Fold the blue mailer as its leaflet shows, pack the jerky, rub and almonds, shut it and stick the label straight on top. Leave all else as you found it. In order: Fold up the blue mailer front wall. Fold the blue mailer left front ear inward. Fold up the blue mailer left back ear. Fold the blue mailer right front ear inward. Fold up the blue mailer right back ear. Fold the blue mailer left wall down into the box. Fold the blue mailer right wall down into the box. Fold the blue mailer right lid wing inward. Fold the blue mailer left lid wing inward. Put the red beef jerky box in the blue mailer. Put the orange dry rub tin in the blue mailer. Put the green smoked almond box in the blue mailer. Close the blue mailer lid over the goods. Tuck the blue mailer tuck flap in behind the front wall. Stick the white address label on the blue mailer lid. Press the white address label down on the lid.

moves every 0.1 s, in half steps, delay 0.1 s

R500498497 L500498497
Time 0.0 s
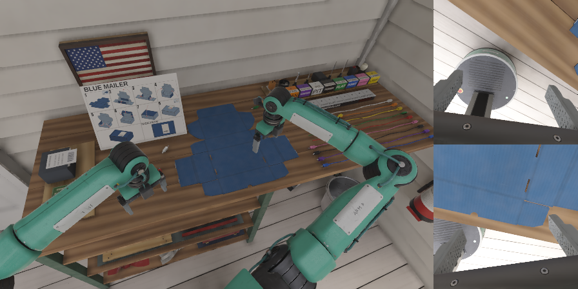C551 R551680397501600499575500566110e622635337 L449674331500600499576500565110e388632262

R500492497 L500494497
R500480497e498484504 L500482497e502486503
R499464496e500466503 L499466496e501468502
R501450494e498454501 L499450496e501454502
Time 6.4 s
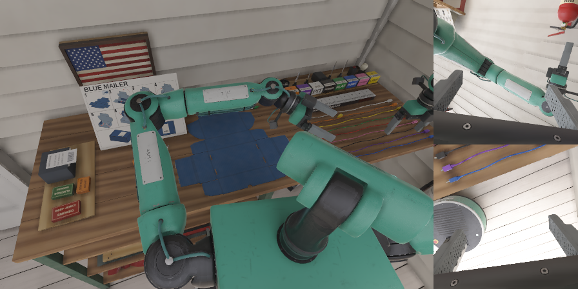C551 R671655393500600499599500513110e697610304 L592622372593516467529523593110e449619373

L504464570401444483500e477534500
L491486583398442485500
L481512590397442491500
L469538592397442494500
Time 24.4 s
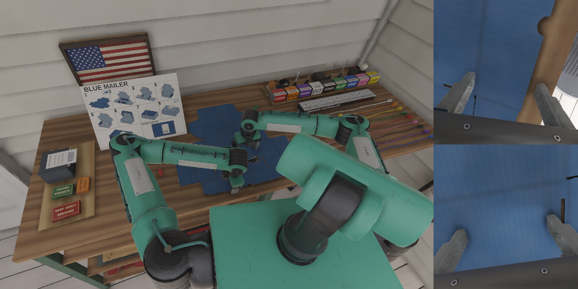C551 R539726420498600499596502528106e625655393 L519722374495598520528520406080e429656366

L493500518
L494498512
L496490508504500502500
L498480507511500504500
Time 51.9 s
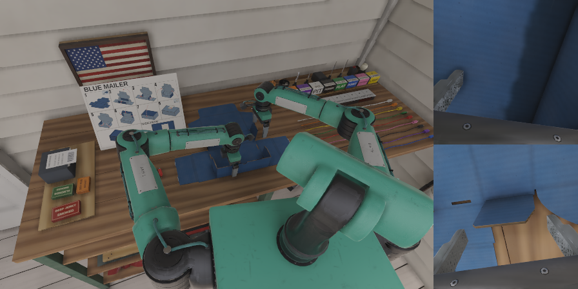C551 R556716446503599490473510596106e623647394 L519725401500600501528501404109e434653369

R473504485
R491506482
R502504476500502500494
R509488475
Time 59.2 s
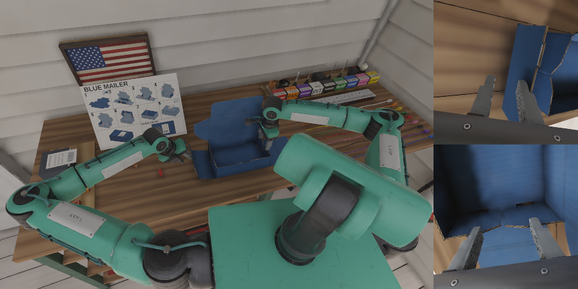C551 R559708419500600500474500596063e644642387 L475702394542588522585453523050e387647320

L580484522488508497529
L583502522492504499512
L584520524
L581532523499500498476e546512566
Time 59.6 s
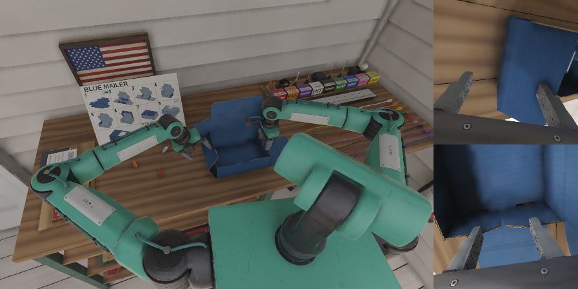C551 R559709419500600500474500596062e644642387 L491699399545588513585453523086e395648336

L567536519498500501500
L550530512
L528520506501502504500
L511508501
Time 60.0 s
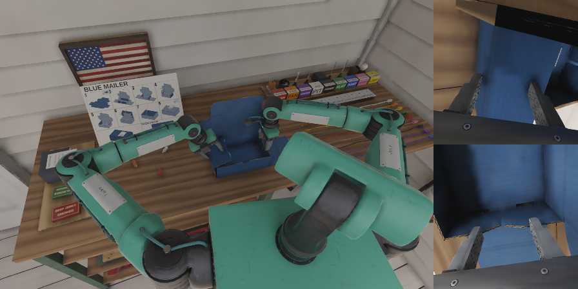C551 R559709419500600500474500596062e644642387 L504706402545589512585454523062e402650345

hold
hold
hold
L500502500498500501500
hold
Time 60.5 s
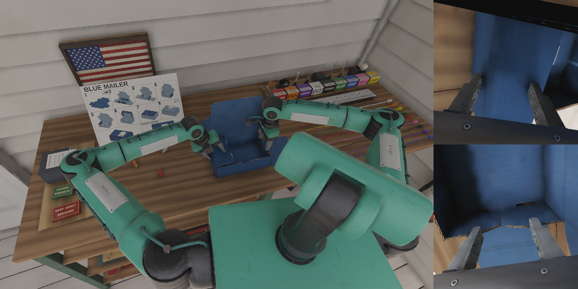C551 R559709419500600500474500596062e644642387 L504706402544589512586454523062e403650345

hold
L500516507501500512500
L500532513505498524491
L497538520512498531500
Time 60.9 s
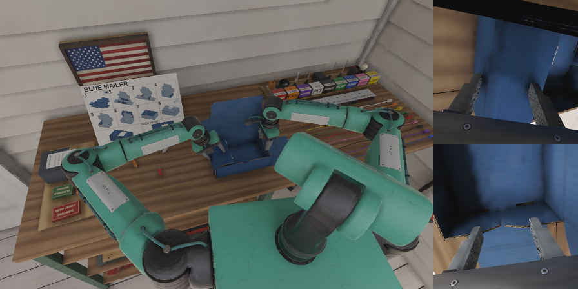C551 R559708419500600500474500596063e644642387 L504709403537592513589461522056e405650347

R504542492 L493536523517496535490
L490536523520494535500
L493534520521494534492
L490526513523494533500
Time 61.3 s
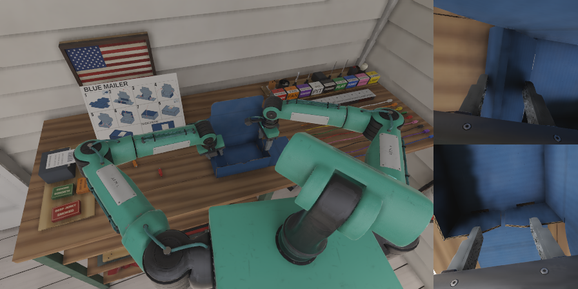C551 R559708419500600499474501596063e644642387 L502715407513596526596481521039e411647354

L493526513524494532490e533492530
L489524509522492529489
L493522508519492525500
L494512505512494516500
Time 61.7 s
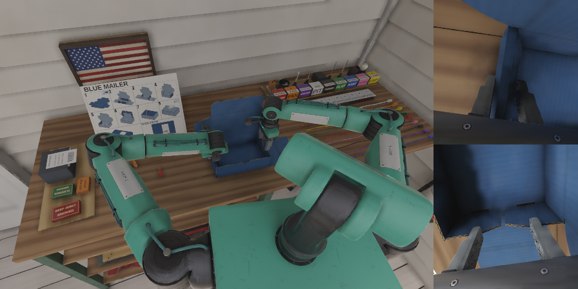C551 R559708419500600499474501596063e644642387 L500720409492591541597498524028e418647360

L496502501505496506479
L492498499501498502500
L497496500503502500500
L498496501503500500500
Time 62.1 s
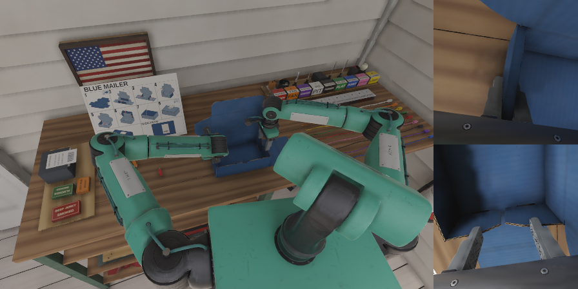C551 R559708418500600499474501597063e644642387 L498720408489590543597500525009e418647360

L498496501
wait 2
L500506503
L501514502
L501522502
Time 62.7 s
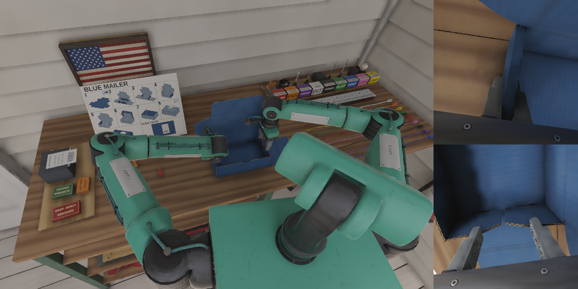C551 R559708418499600499474501597063e644642387 L498720408489590543597500525009e418647360

L502530503
L502540503
L504544502
L504544502
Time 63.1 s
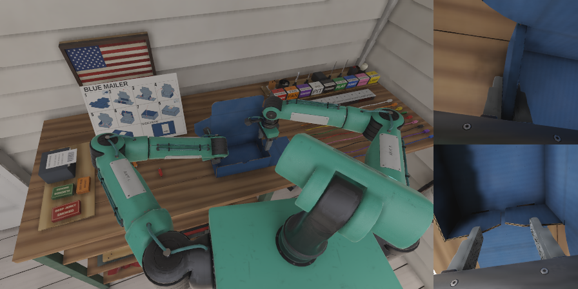C551 R559708418500600499474501597063e644642387 L498721408488589545597500525010e418648360

Le508518504
hold
hold
L504544502
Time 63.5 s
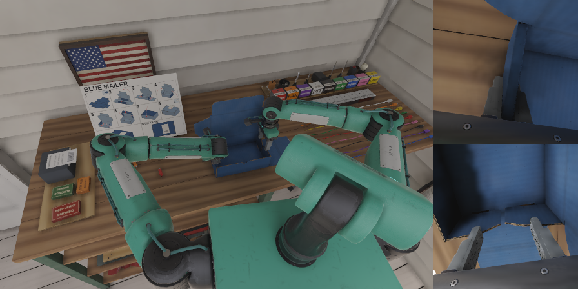C551 R559708418500600499474501596063e643642387 L498722408488589544597500525009e419648360

L504548502
hold
hold
hold
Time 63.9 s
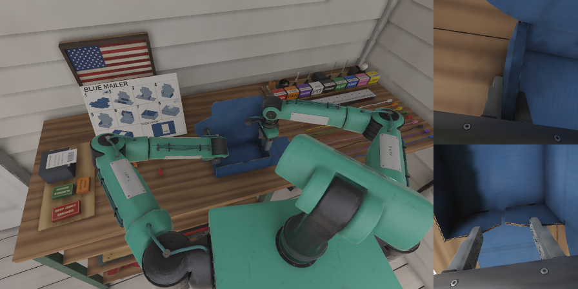C551 R559708418500600499474501596063e643642387 L498722408489589543597500525009e419648360

L505548504
L505550504
hold
hold
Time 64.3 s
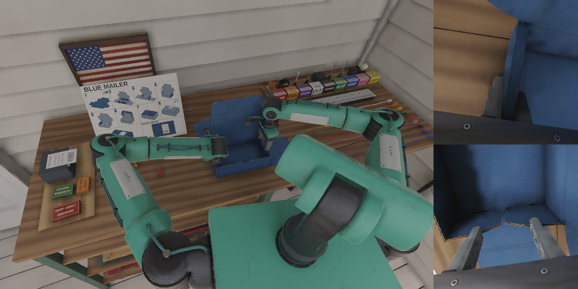C551 R559708418500600499474500596063e643642387 L498722408489589543597500526009e419648360

L504536505
L504524505
L504510505
L505498504
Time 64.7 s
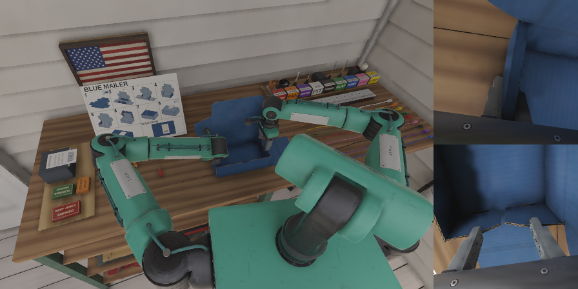C551 R559708418500600499474501596063e644642387 L498722408489590543597500525009e418648360

L505496504
hold
hold
L505498504504500499495
hold
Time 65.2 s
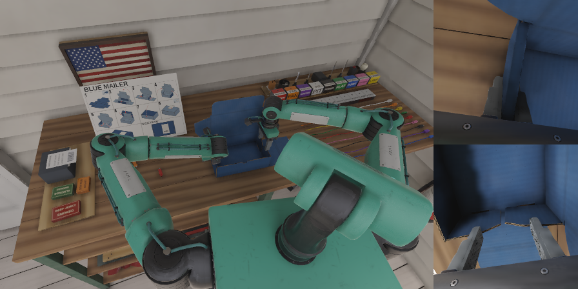C551 R559708418500600499474501597063e644642387 L498722408489590542597500525009e418648360

hold
hold
L502508503504500499508
L501516502e504504502
L498524501e503510500
